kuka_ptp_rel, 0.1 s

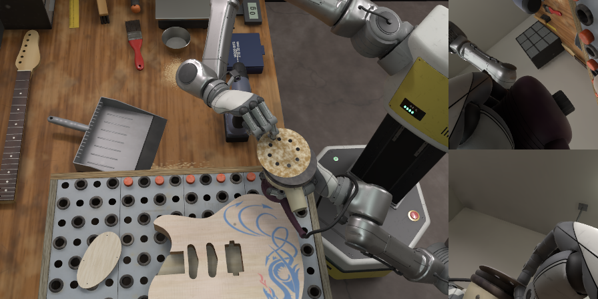R joints 87 91 -100 110 39 59 55, 560 -230 448, 13 90 -42, 5 42 91, 0, tips 18 42 122, 20 57 124, 7 47 77, -11 44 69. L joints 48 12 -29 101 -115 40 74, 595 -193 351, 82 -58 1, 58 82 -1, 25, tips 14 -24 132, 25 -69 134, 6 -61 134, -10 -80 130. Torso joints 642. Camera 1065 -9 1342, -41 -27 -87, -65 76 7

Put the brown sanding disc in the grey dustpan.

R: PTP_REL {A1 0.32, A2 0.12, A3 0.22, A4 -0.07, A5 -0.05, A6 -0.14, A7 0.56}
R: GRIP(0.4)
R: SET_middle({middle_x 0.1, middle_y 0.1, middle_z -1.6})
R: SET_ring({ring_x 0.0, ring_y 0.0, ring_z -1.3})
L: GRIP(10.0)
